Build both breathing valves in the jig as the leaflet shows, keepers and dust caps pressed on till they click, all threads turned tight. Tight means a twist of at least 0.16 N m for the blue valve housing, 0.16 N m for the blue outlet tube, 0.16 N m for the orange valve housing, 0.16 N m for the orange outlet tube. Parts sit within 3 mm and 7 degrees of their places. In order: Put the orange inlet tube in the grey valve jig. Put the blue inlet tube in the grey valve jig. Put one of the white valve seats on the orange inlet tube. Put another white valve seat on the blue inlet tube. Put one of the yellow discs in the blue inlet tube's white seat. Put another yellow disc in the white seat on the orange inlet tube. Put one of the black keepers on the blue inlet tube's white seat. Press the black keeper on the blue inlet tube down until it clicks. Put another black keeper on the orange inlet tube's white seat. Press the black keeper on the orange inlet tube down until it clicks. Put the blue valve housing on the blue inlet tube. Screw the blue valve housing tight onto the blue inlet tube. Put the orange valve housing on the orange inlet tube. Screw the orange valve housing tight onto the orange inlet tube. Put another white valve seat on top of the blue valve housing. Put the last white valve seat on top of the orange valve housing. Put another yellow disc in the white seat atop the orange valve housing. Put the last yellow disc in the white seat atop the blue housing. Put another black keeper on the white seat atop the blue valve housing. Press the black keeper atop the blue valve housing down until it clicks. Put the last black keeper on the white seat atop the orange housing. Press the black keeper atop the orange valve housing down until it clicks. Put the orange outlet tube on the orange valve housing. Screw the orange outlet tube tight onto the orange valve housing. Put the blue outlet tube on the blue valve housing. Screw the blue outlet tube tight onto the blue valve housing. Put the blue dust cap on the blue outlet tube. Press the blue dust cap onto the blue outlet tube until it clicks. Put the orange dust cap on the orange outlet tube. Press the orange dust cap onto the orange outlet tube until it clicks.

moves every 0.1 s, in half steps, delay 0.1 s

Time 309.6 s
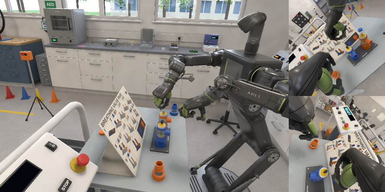C525 R523618458500600500428500431000t518541604i520551605m507544566r490542559l479541554e553580551 L551613429500600500595500468027t516482606i517424607m506456574r490460566l478461560e633572372

R503498503t503516488i504486489l500501498 B504499497
Rt502512492i503490493m500500497r500501497l500501498 B513497489
Rt501507495i502493496m500501497l500501498 B521495483
Rt501502498i502498499r499501498l500501498 B521496483
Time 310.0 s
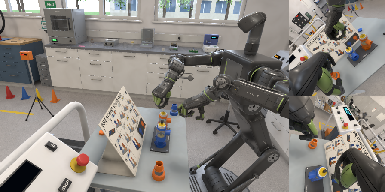C525 R520617461499600500426499432000t517541605i519551606m507544563r490543556l478542551e549580554 L548612432499600500594501466027t516482606i517424607m506456574r490460566l478461560e623571373

Rt500497500i501503501m500501497r499501498l500501498 B512498491
Rm500500501r499500500l501500500
Rm500499504r500499503l501499503
Rt501509495i500491495m500499506r500498505l501498504
